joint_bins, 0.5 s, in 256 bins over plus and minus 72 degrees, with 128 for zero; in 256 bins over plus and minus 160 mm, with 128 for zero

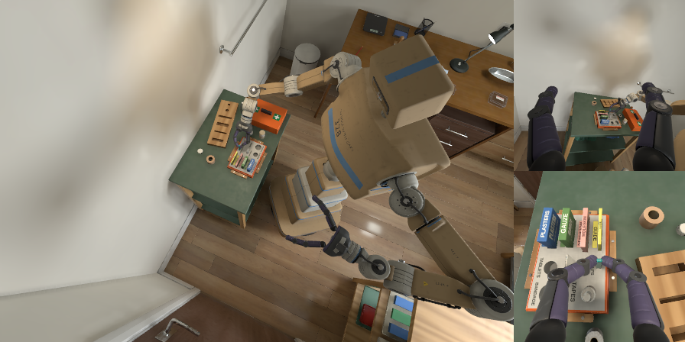R joints 25 26 -5 58 -67 -24 98, 468 -270 874, 37 53 -76, 80 -60 -3, 3, tips 0 -10 145, 0 9 146. L joints 53 109 -63 142 10 13 -159, 358 258 1345, 65 -75 -7, -68 -63 37, 126, tips 0 75 146, 0 -74 147. Torso joints 647. Base. Camera 550 333 2075, -11 -34 -94, -97 22 4

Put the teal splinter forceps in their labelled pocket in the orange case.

129 127 126 122 132 130 123 0 128 128 128 128 128 128 128 128 128 128 128 128 128 255 128 128 128 128 128 128 128 128 128 128
